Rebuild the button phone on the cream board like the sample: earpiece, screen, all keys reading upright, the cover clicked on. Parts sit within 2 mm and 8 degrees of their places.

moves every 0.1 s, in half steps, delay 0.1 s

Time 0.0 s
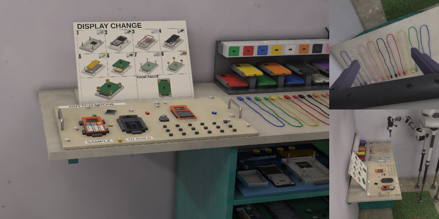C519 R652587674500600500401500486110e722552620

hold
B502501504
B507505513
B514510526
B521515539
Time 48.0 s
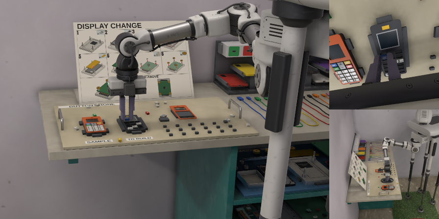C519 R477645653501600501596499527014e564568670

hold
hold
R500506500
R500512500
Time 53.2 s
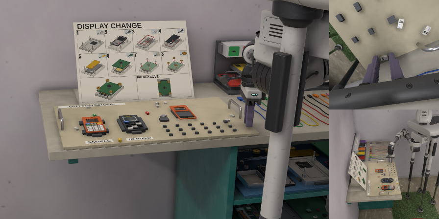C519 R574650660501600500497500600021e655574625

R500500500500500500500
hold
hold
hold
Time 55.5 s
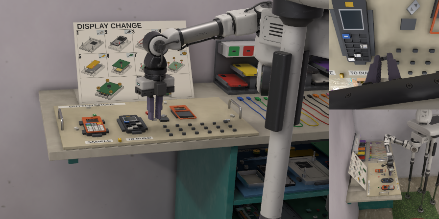C519 R495643648501600500590499544014e581567670

R447510494500522502500
R475508498500512502500
hold
R500500500500500500500
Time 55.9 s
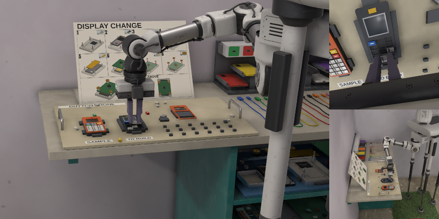C519 R483645647500600501596499526014e568568670

hold
hold
R502504500
R502510500
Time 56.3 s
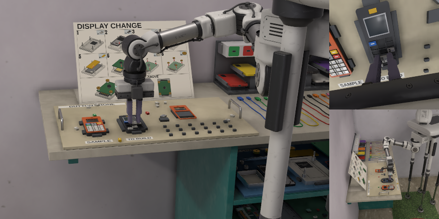C519 R483645647500600501597499526014e568568670

R500512500
R500508500
R500504502
hold
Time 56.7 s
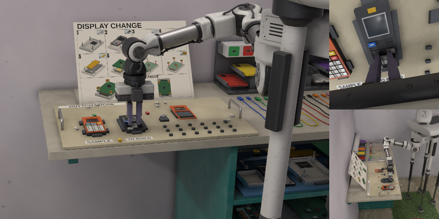C519 R483647647500600501596499526014e568569671

hold
hold
R500500500500500500510
R500500500500500500507
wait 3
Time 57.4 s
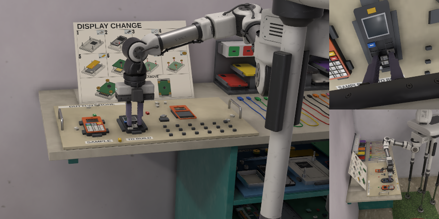C519 R483647647500600501596499526024e568569671

hold
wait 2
R500490500
R502480502500498500500
R508476519500488500500
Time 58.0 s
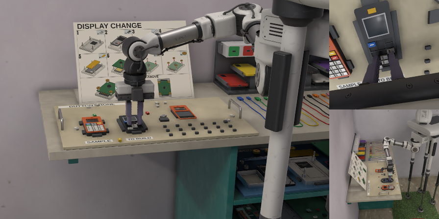C519 R483646647500600501596499526021e568569670

R515478540500476500500
R525482566500460500500e544512504
R533488589500446500500e554516504
R538494604500436500500
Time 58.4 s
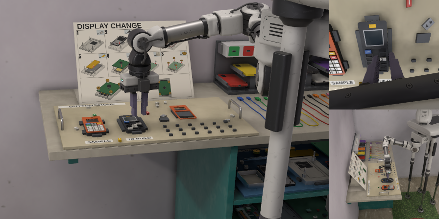C519 R487641657500600501588499547021e574568671

R542498609500432500500
R542500611500430500500
R542500613500430500500
R542500611500430500500
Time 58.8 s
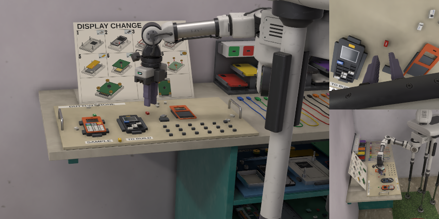C519 R497641683500600500551499586021e586573671

R542500609500432500500
R538504602502436500500
R533506591502442500500
R526508568502456500500
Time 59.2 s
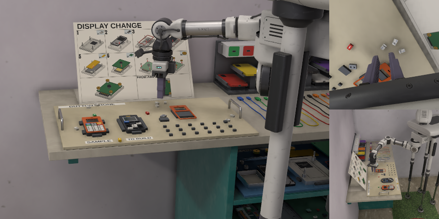C519 R504641702501600500512500599021e589576671

R518506543500472500500
R509504521500486500500
hold
hold
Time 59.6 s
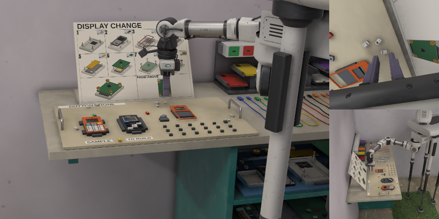C519 R508642710501600500494500600021e589578671

hold
R500512500
R498524500
R498530498
R500526498
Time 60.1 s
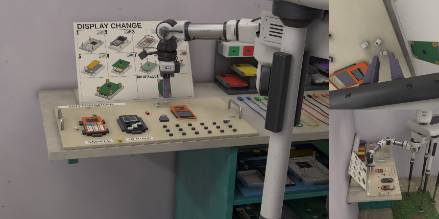C519 R508645710501600500494500600021e589579671

R500520500
R500514500
hold
hold
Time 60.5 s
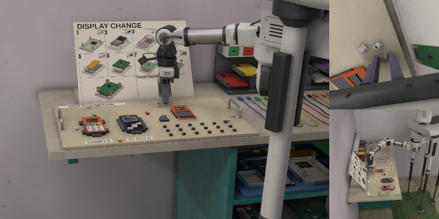C519 R507649710501600500494500600021e589581672

hold
R500500500500500500488
hold
hold
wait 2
